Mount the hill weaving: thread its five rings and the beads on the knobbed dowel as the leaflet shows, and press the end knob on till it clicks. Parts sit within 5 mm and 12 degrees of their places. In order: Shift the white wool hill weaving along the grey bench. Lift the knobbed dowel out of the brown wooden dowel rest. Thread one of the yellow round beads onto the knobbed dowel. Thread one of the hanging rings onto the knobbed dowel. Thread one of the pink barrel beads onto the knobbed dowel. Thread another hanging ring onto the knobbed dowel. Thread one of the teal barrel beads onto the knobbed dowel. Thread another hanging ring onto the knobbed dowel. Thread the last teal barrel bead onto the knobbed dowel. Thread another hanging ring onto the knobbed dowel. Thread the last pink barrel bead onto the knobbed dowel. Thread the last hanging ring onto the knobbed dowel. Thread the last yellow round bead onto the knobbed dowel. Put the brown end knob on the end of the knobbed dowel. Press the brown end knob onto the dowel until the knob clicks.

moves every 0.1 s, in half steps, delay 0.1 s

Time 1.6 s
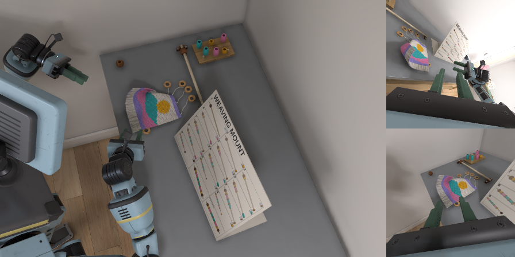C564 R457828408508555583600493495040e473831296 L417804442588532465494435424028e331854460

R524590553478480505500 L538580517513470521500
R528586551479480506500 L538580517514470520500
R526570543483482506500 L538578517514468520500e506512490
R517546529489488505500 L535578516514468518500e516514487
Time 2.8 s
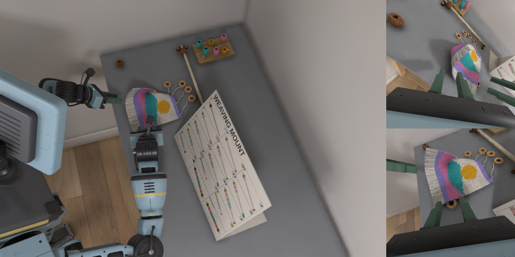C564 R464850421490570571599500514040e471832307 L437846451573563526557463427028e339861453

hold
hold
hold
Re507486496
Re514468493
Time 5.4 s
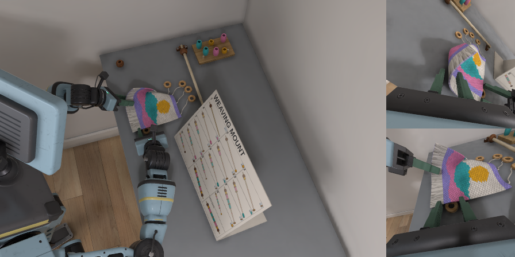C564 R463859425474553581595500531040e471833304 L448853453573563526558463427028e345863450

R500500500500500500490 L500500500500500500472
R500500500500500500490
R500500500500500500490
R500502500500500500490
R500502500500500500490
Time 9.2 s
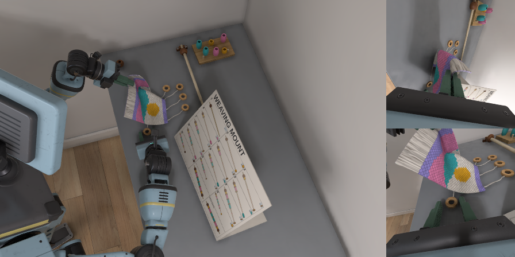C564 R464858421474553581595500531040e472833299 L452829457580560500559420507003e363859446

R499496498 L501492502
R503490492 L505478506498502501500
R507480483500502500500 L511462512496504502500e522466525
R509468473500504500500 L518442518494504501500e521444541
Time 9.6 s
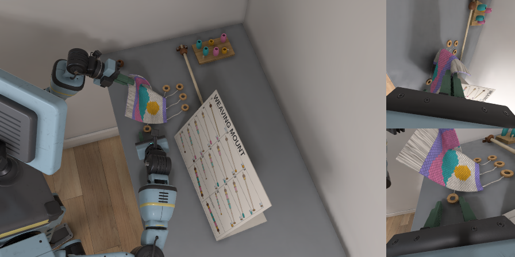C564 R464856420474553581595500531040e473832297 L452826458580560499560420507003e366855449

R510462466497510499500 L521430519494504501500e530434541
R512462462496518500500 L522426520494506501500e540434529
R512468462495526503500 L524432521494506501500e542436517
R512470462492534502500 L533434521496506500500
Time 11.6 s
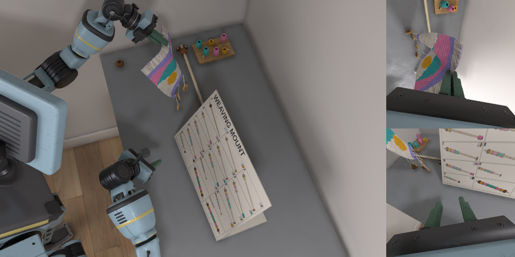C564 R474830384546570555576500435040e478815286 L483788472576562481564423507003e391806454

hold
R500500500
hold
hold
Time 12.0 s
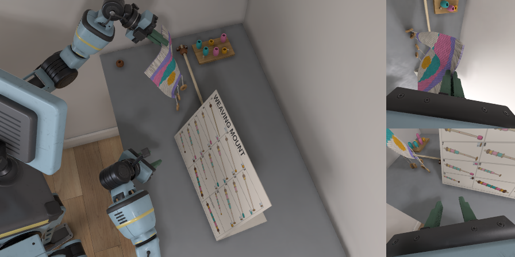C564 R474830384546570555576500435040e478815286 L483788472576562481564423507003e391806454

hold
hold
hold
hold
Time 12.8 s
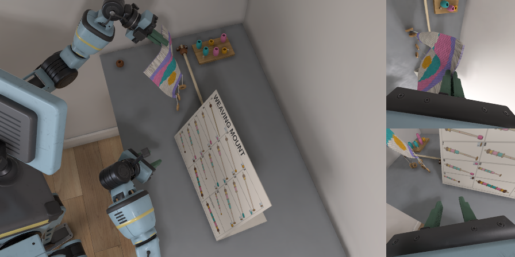C564 R474830384546570555576500435040e478815286 L483788472576562481564423507003e391806454

hold
hold
hold
hold
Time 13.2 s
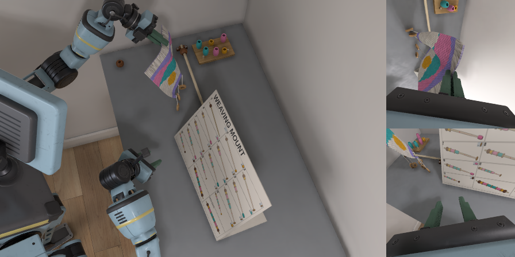C564 R474830384546570555576500435040e478815286 L483788472576562481564423507003e391806454

hold
hold
hold
hold
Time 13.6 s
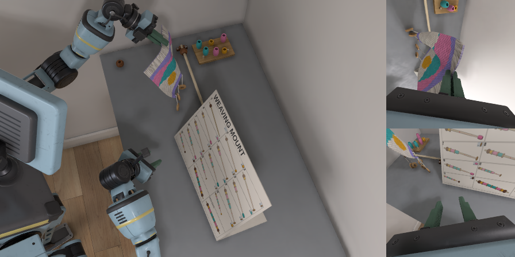C564 R474830384546570555576500435040e478815286 L483788472576562481564423507003e391806454

hold
hold
hold
hold
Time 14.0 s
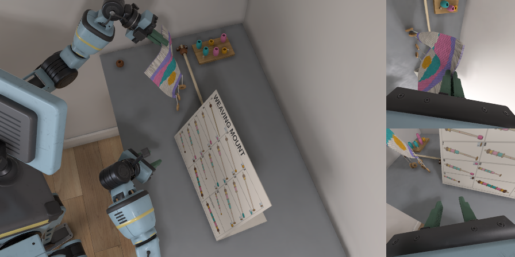C564 R474830384546570555576500435040e478815286 L483788472576562481564423507003e391806454

hold
hold
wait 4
L504498500
L512498501
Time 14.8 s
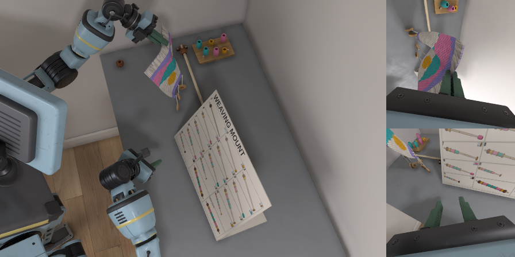C564 R474830384546570555576500435040e478815286 L483788472576562481564424507003e391805454

L522496500499502498500
L530496498
L535496498501502497500
L533496499501502497500
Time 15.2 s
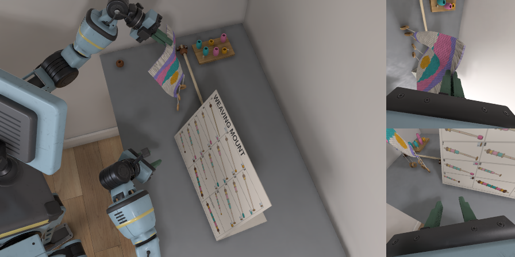C564 R474830384546570555576500435040e478815286 L489787472576561479563423506003e394799451

L533496499
L533498499501500497500
L527506500500500496500
L518514500
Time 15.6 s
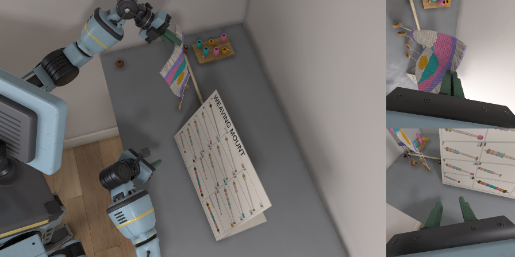C564 R474830384546570555576500435040e478815286 L496787471577560478562422505003e396791447

L507524501500500496500
L499532498500502496500
L489540501500500496500
L478542500499500494500e485588514
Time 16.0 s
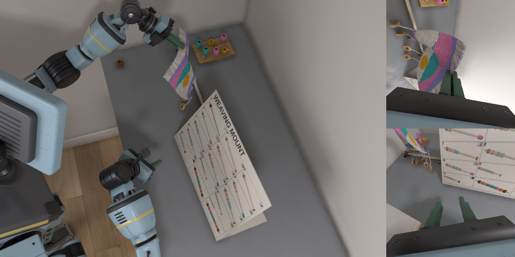C564 R474830384546570555576500435040e478815286 L498791471579558478560420504003e396797448

L466546499499500494500
L457548499499500494500
L452548498499502494500
L450548498499502494500
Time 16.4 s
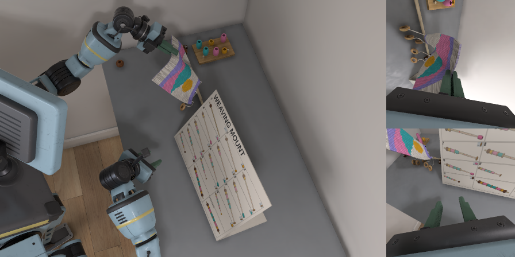C564 R474830384546570555576500435040e478815286 L491801471581554479556418504003e391817452

L450546498499500494500
L447544498499500494500
L445542497499500494500e453572497
L443540498499500494500
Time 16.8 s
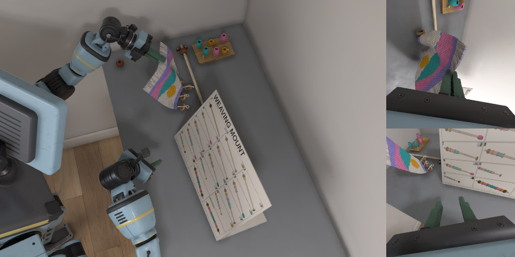C564 R474830384546570555576500435040e478815286 L479812471583551479553415504003e381834454

L443538498501498493500
L443538498501498493500
L442540496499500494500
L444542495500500496500
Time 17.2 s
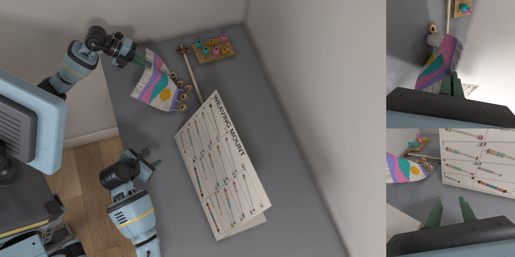C564 R474830384546570555576500435040e478815286 L466821470586547480549413504003e370848453

L446544496502500495500
L448544495e447546480
L447544493503500496500e448542477
L447544493e444540479
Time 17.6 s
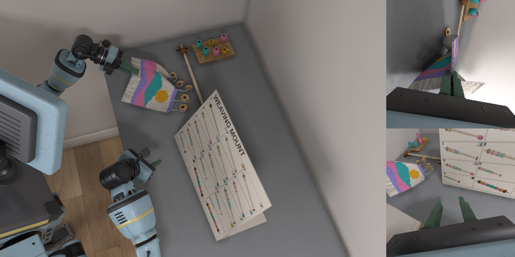C564 R474830384546570555576500435040e478815286 L454830469588544481546411504003e357859450

L451546496504502498500e444534479
L457546495505502497500e449530479
L462544495505502497500e453526479
L464542496504504500500e459522481
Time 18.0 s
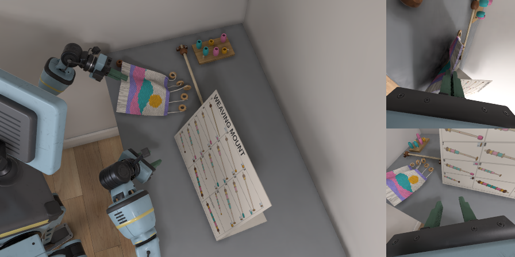C564 R474831384546570555576500435040e478815286 L442842468588544482544410500003e342868444

L467540497504504500500
L470538497506504499500
L478530496
L486518498503502501500
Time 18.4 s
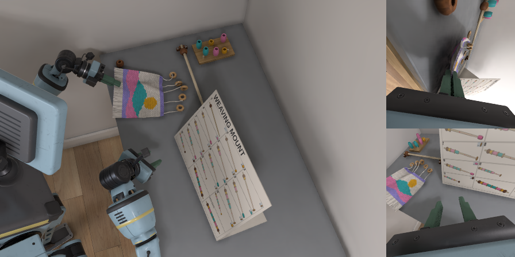C564 R474830384546570555576500435040e478815286 L435851467588544482544410495003e335871440

L493508499
hold
L500500500502500499500
hold
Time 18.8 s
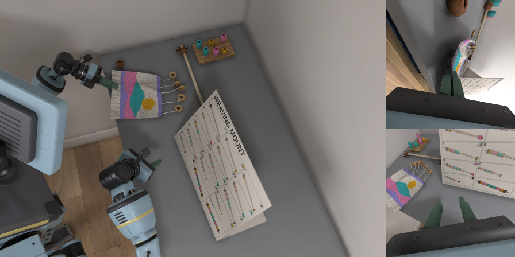C564 R474830384546570555576500435040e478815286 L434852467587545481545411495003e334872440

hold
hold
hold
hold
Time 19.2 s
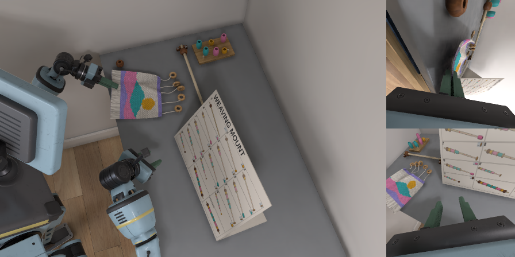C564 R474830384546570555576500435040e478815286 L434852467587545482545411494003e333872440

hold
hold
hold
hold
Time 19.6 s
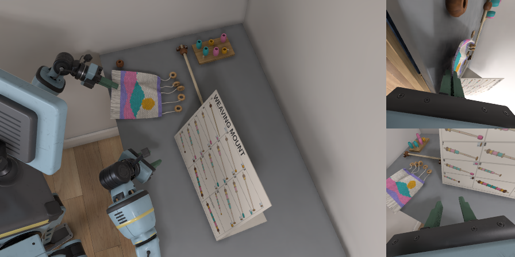C564 R474830384546570555576500435040e478815286 L434852467587545482545411494003e333872440

hold
L500500500500500500521
hold
hold
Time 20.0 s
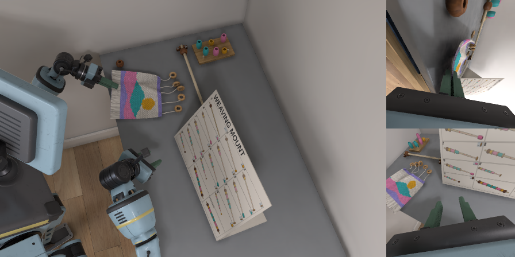C564 R474830384546570555576500435040e478815286 L434852467587545482545411495014e334872440

hold
L498498501
L490496503
L481490503500502500500
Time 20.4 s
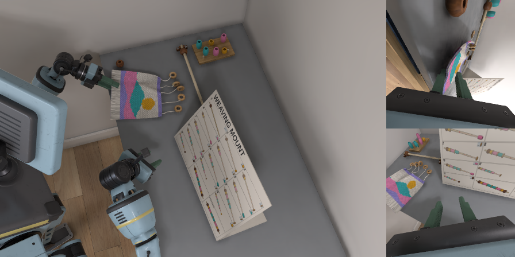C564 R474830384546570555576500435040e478815286 L433852467588545482545411494024e333872440

L473480505503506501500
L477468503506510504500
L493452499512516505500
L512444492515522508500
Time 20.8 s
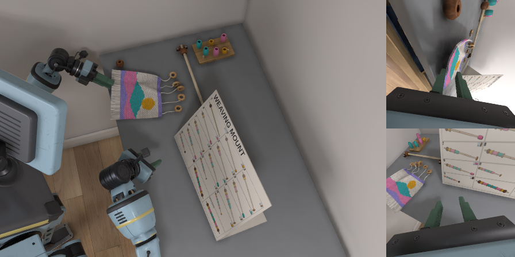C564 R474830384546570555576500435040e478815286 L428847468586547479546412489024e332867446

L528438488516528510500
L539442485518530509500e567442553
L546456484519530511500
L551474481519532511500
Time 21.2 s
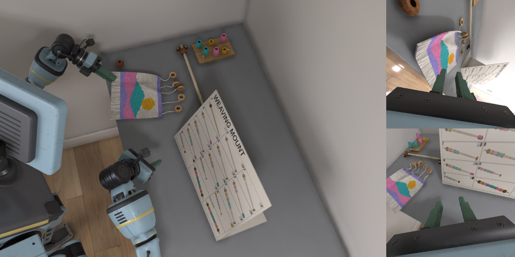C564 R474830384546570555576500435040e478815286 L435834465576556469547418467024e345855458

L556492483521532510500
L562504480521530510500
L563510479519530511500
L563512479519530511500
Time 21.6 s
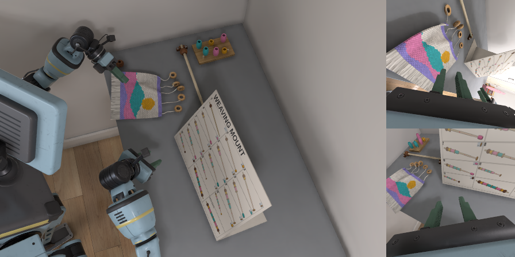C564 R474830384546570555576500435040e478815286 L448833461563568461543429444024e360844461

L563512479521530510500
L564510481520530508500
L564510481519530511500
L563512482521530510500
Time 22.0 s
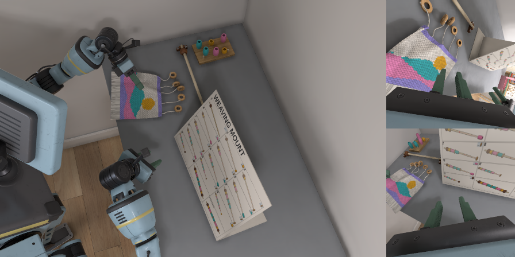C564 R474830384546570555576500435040e478815286 L462835456547578459532441426024e376833459

L561510483520530508500
L554510486517524507500
L538506490513518507500
L522504495509510504500
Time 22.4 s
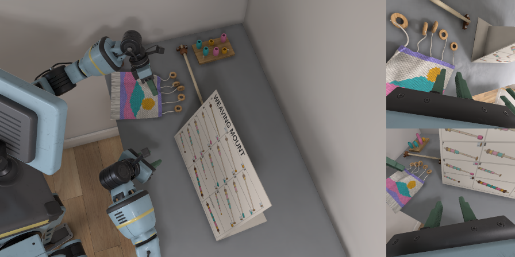C564 R474830384546570555576500435040e478815286 L474837453535585461520453414024e387822454

L510502497
hold
hold
hold
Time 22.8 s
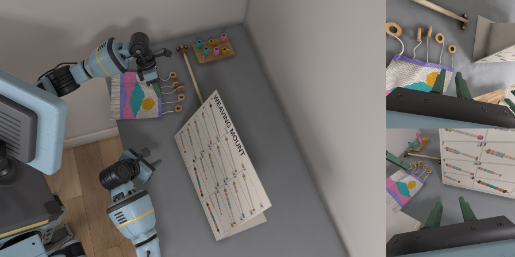C564 R474830384546570555576500435040e478815286 L477838452531588463517457411024e391819451

L499500503
R496500502 L496500504 B501500498
R492500506500498500500 L488500506 B502500496
R488500511500496500500 L481500507500498500500 B504499494
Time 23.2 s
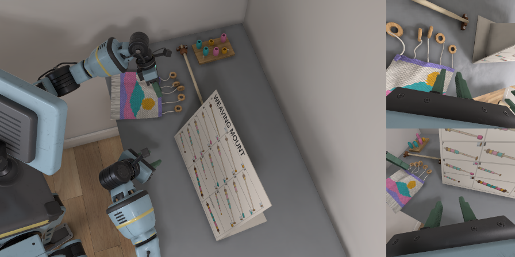C564 R474830384546570555576500435040e478815286 L477838452531588463516457411024e391819452

R484500513500496500500 L476500510500496500500 B506499492
R481500515500496500500 L472500515500496500500 B507499490
R475500518500496500500 L465500519498496501500e472526515 B508498488
R470500521500494500500 L457500521498494501500 B509498486
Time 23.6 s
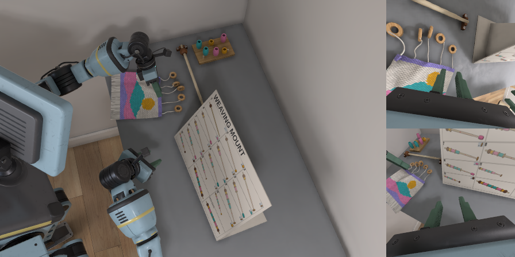C564 R474830385546570555576500436040e479815287 L477837453531588463516457411024e391822455

R469500522500492500500 L454500521500494500500 B510498484
R465500524500492500500 L449500524500494500500 B511498482
R461502525500492500500 L443500526500492500500 B512497480
R460502527500492500500 L441500526500492500500 B513497480
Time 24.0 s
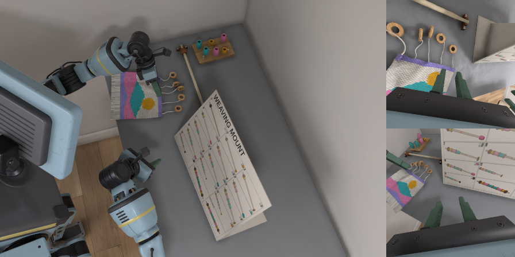C564 R474830385546570555577500436040e481815288 L476837453532587463516457411024e393829459

R459500528500492500500 L437500528498492501500 B513497479
R457500530500492500500e497494540 L434500531498490501500 B514497478
R455500530500490500500e497492538 L434500530500490500500 B515497477
R456500531500490500500 L436500530500492500500 B515497477
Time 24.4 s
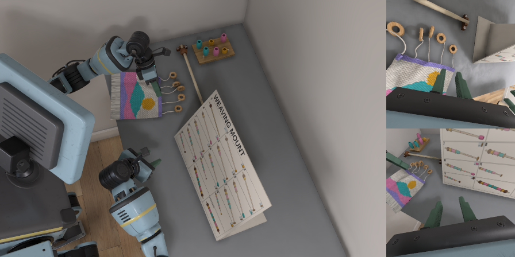C564 R474830385546570555576500436040e484815290 L476837453532587463517457411024e395834465

R453500531500490500500 L432500532498492501500e442518522 B514497477
R454500532500490500500 L431500532498492501500e441518522 B514497477
R455500530500490500500 L434500529500492500500e442514523 B514497478
R457500530500492500500 L436500529500492500500 B514497478
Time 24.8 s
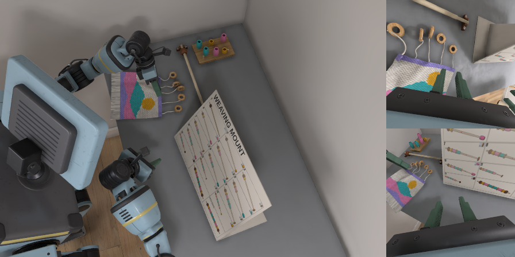C564 R474830385546569555577500436040e486815291 L476838453532587463517456412024e398838469

R458500528498492501500 L438498529498492501500 B514498478
R460500527498492501500 L441498527500492503500 B513498479
R463500525500492500500 L445500525501492501500 B512498481
R467500523500492500500 L448500524500492500500 B511497483
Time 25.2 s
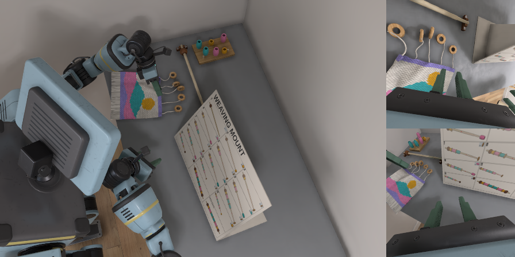C564 R474830385546570555577500436040e489815293 L476838453532588463517457411024e400840474

R470500521500494500500 L454500522500494500500 B510498485
R472500520500494500500 L459498518500496500500e462504507 B509498486
R476500518500494500500 L463500517499496501500 B508498487
R480500514 L470500513499496501500 B506499489
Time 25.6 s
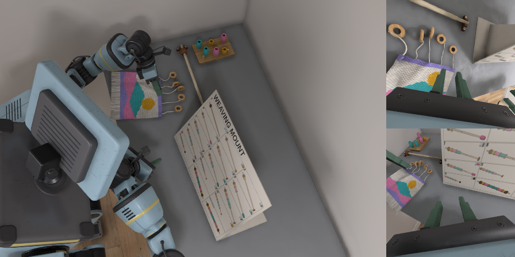C564 R474830385546570555577500436040e490815294 L476838453531587463517457412024e401840475

R483500509501498501500 L476500510500496500500 B505499492
R487500507 L482500510 B504499495
R493500504500498500500 L490500505 B503500497
hold
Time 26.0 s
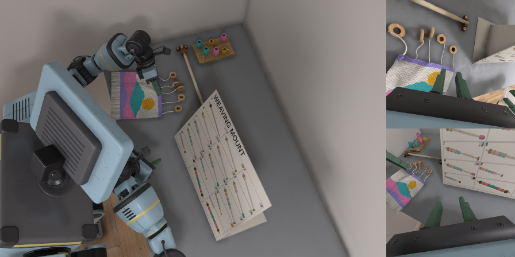C564 R475830385546570555576500436040e491815294 L477838453532587463517457411024e401840476

hold
hold
hold
L500500500
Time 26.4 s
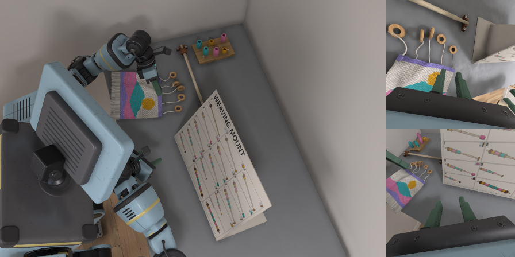C564 R474830385546570555577500436040e491815294 L477838453531587463517457411024e401840476

hold
hold
L503502503503504503500e500490506
L507504507507510504500e502476513
L512504514512518505500e509464517
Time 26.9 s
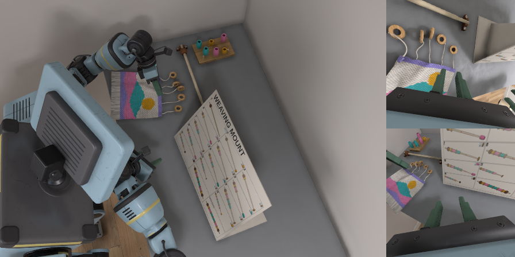C564 R474830385546570555577500436040e491815294 L477838454529589464514459410024e401838477

L513508518516524506500e516456518
L518510522519528509500e523450516
L519510523520530510500e526450513
L519508523522530509500e531456507
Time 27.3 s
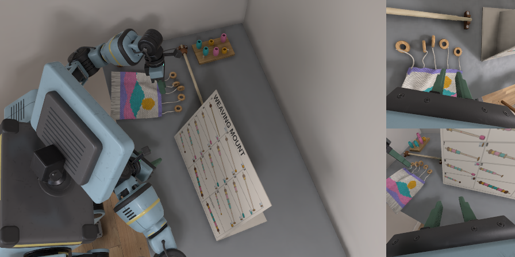C564 R475830385546570555577500436040e491815294 L481840458516595472497472404024e406827480

L518508525522530509500e531460504
L518508522519530509500e533466500
L519510523519530509500e531468499
L519510523520530510500e532468497
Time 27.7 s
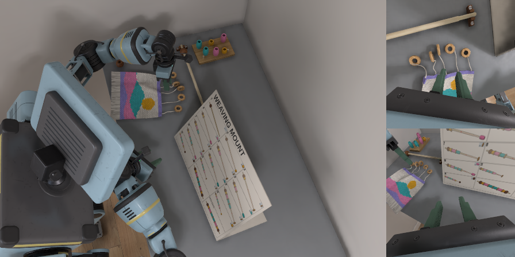C564 R475830385546570555577500436040e491815294 L485842464503599485476486404024e413819481

L519508526522530509500e531468496
L521506525522530509500e529468495
L521506525520530510500e528468493
L521506525519530509500e529472492
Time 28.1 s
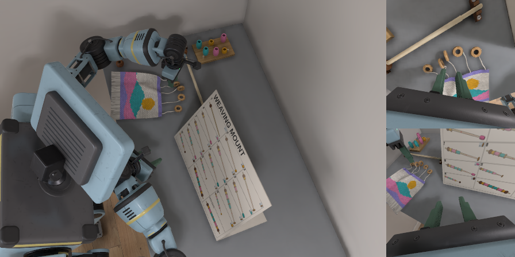C564 R474830385546570555577500436040e491815294 L490844469494600501454498411024e421812479

L521506525520530508500e525468493
L522508526522530509500e524466492
L522506526522530509500e525468490
L524506525520532510500e524470489
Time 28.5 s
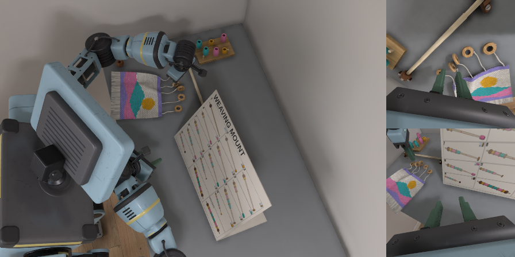C564 R474830385546570555577500436040e491815294 L494845474489598517437506422024e425807478

L524506525520532510500e525476488
L524504525520530508500
L522504526520530508500
L524504525520530510500
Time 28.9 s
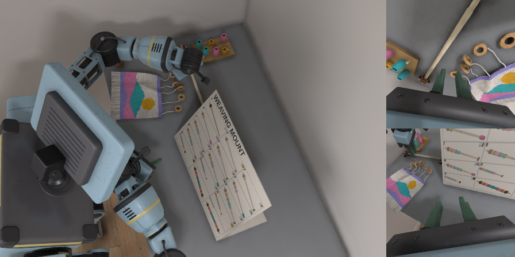C564 R474830385546570555577500436040e491815294 L500846480489592537418512444024e431802475

L525506523520530510500
L525506523520530510500
L522504523519526509500
L518502516514520505500
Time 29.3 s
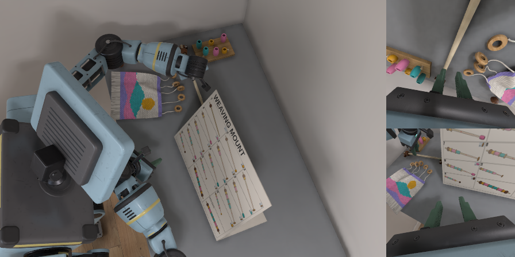C564 R475830385546570555577500436040e491815294 L505848485491586551408512463024e434802473

L510500509509512502500
L504500504504506501500
hold
hold
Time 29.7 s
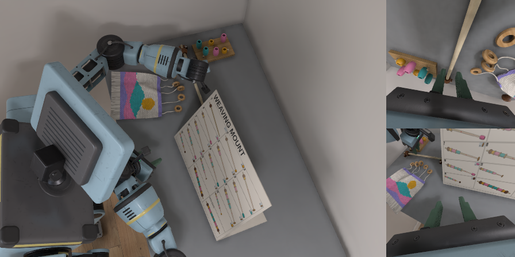C564 R474830385546570555577500436040e491815294 L507848487493582557405512471024e435802472

L500510500
L503522500
L504532501
L503536503500498500500
